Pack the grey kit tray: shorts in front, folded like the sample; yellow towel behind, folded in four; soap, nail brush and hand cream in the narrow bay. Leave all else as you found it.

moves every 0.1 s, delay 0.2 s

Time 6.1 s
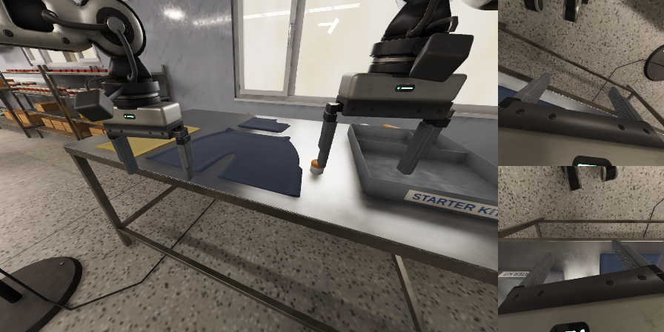C530 R545533306500600500401500517110e599491258 L457544317500600500401500517110e401486272 E510530

R501500499 L501500500 B507500505
L501500500 B520500508
B534501514
B541501518
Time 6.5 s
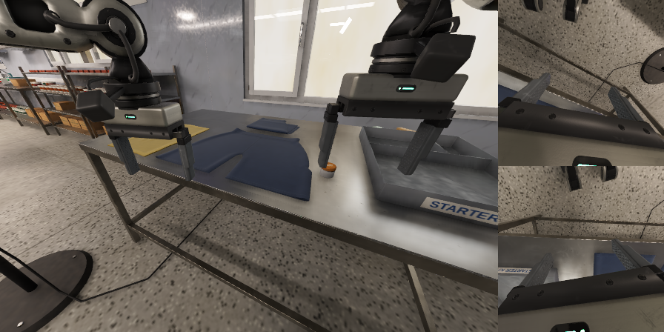C530 R545533306500600500401500517110e599491259 L457544317500600500401500517110e401486271 E510530

B536501516
B522500509
hold
B499500500
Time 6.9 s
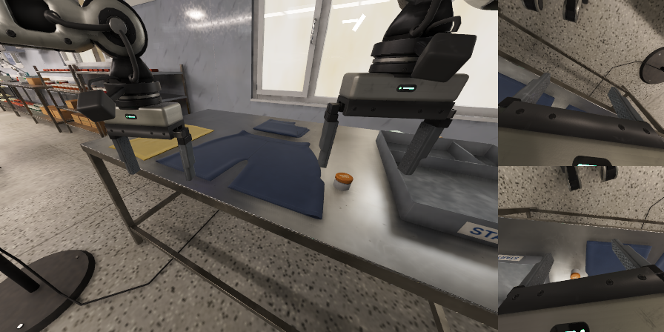C530 R545533306500600500401500517110e599491259 L458544317500600500401500517110e401486271 E510530

B499500501
B502500502
B504500502
B505500502
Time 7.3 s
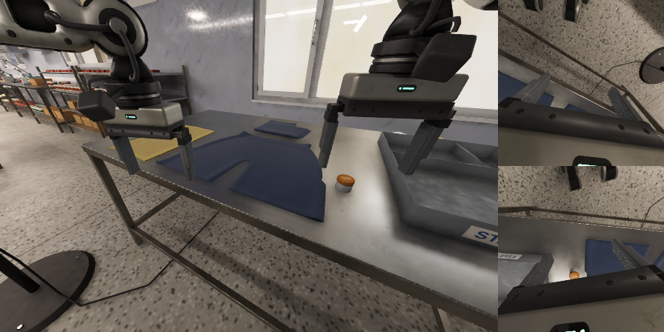C530 R545533306500600500401500517110e599491260 L458544317500600500401500517110e401486272 E510530

B506500502
B507500503
B508500503
B508500503
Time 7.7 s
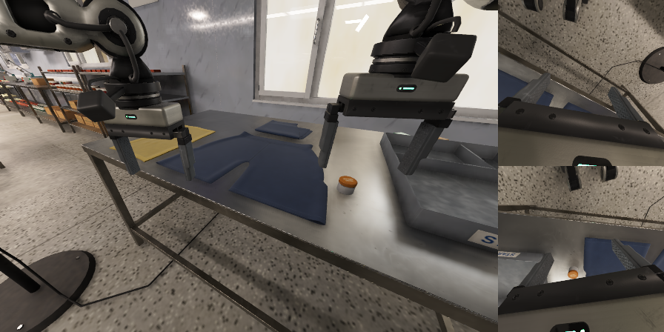C530 R545533306500600500401500517110e599491259 L458544317500600500401500517110e401486271 E510530

B508500503
B509500504
B510500505
B510500505
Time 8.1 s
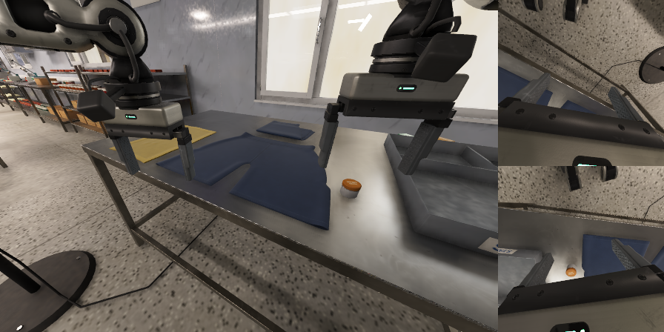C530 R545533306500600500401500517110e599491260 L458544317500600500401500517110e401486272 E510530

B510500504
B511500504
B511500505
B511500505
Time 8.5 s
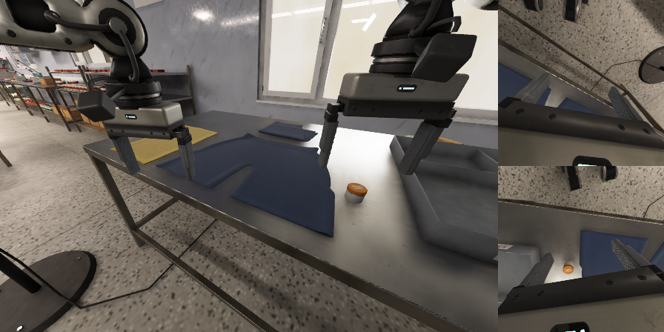C530 R545533306500600500401500517110e599491259 L458544317500600500401500517110e401486271 E510530

B511500505
B511500505
B511500505
B511500504
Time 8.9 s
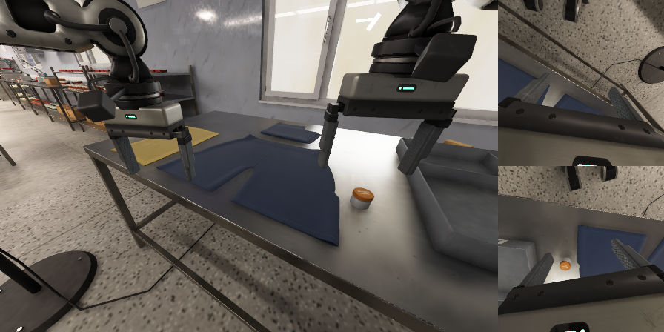C530 R545533306500600500401500517110e599491260 L458544317500600500401500517110e401486272 E510530

B510500504
B510500504
B509500505
B509500504
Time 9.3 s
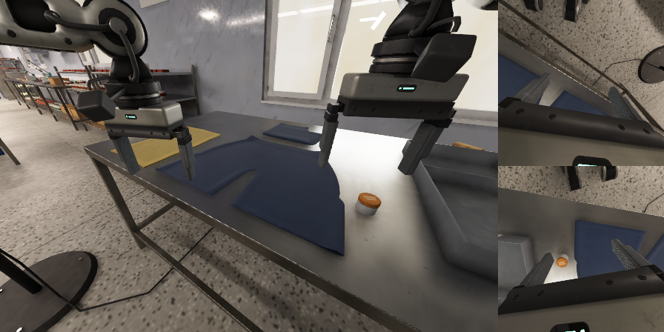C530 R545533306500600500401500517110e599491260 L458544317500600500401500517110e401486272 E510530

B508500504
B508500503
B507500503
B506500502
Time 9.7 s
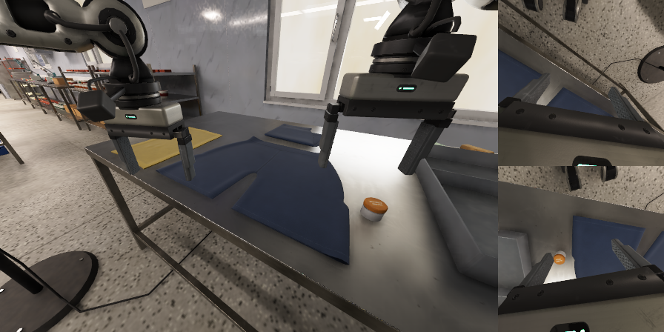C530 R545533306500600500401500517110e599491260 L458544317500600500401500517110e401486272 E510530

B505500502
B504500502
B504500502
hold
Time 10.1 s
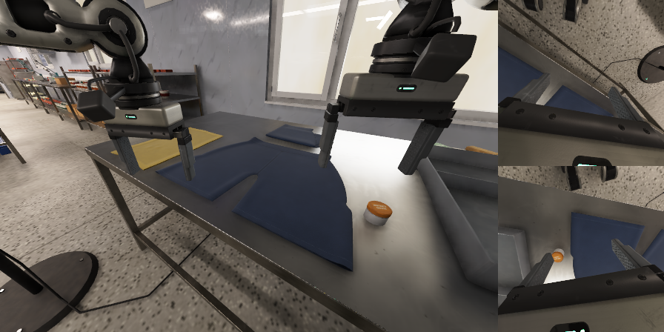C530 R545533306500600500401500517110e599491259 L458544317500600500401500517110e401486272 E510530

hold
hold
hold
hold
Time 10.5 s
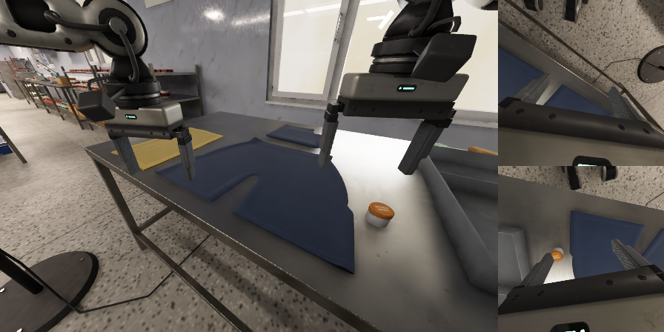C530 R545533306500600500401500517110e599491260 L458544317500600500401500517110e401486272 E510530

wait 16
B500500504
B500500511
B500500519
B500500527
B500500535
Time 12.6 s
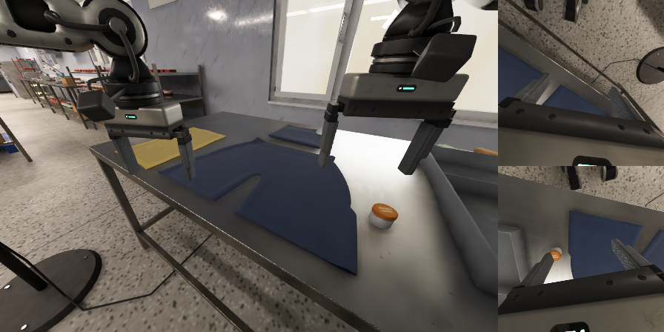C530 R545533306500600500401500517110e599491260 L458544317500600500401500517110e401486272 E510530

R499500500 L499500500 B500500542
B500500549
B500500555
B500500562
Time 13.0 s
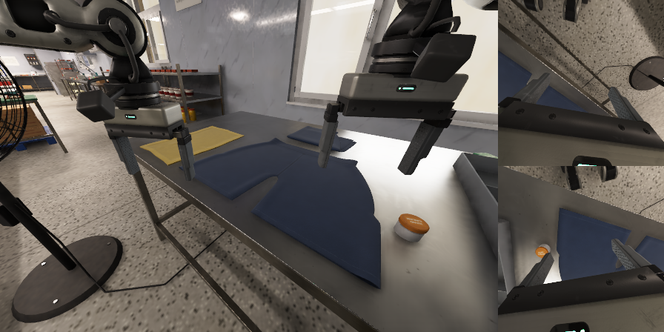C530 R545533306500600500401500517110e599491260 L457544317500600500401500517110e401486272 E510530

B500500567
L499500499 B500500572
B500500575
R499500501 B500500579
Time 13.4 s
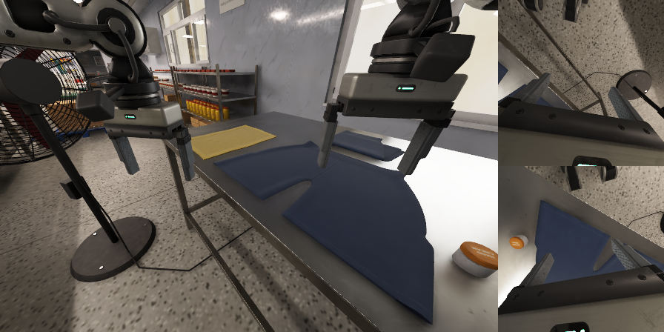C530 R545533306500600500401500517110e600491257 L457544317500600500401500517110e402486274 E510530

B500500582
B500500584
B500500585
B500500585
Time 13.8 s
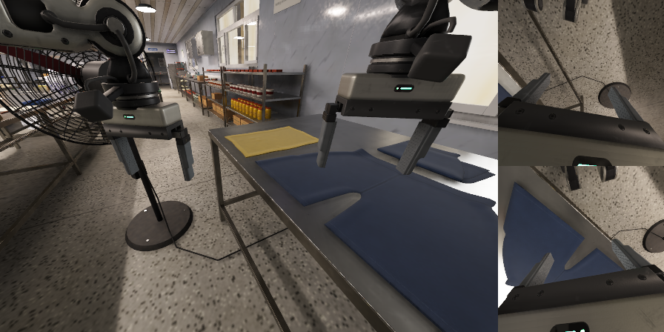C530 R545533306500600500401500517110e599491260 L457544317500600500401500517110e401486271 E510530

B500500585
B500500583
B500500582
B500500579
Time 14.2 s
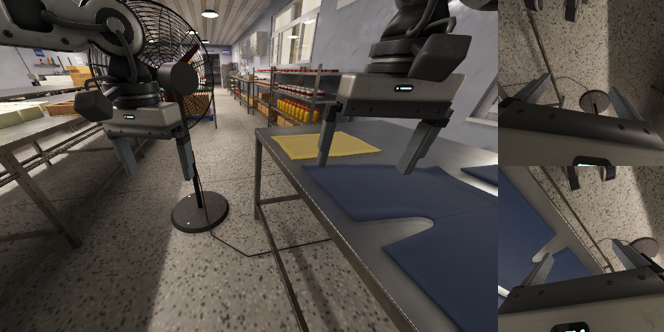C530 R545533306500600500401500517110e599491260 L457544317500600500401500517110e401486271 E510530

B500500576
B500500572
B500500567
B500500561
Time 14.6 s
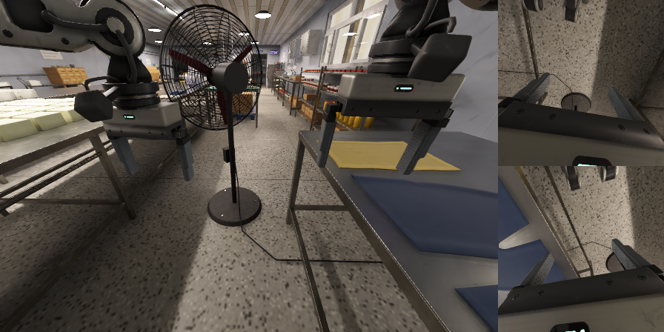C530 R545533306500600500401500517110e599491260 L457544317500600500401500517110e401486271 E510530

R501500499 B500500555
L501500500 B500500549
B500500543
B500500536
